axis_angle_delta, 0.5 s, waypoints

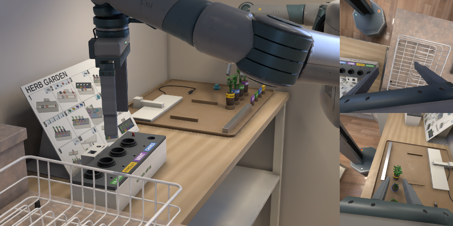R 338 -667 136, 20 52 -83, 94 -35 0, 47. L 624 398 332, 0 0 -100, 0 100 0, 128. Base. Camera 440 1409 697, 7 -94 -33, -100 -7 -2

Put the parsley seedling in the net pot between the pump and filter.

right position: 1.8 4.2 -6.6
left position: 0.0 0.0 0.0
base: 0.0 0.0 0.0
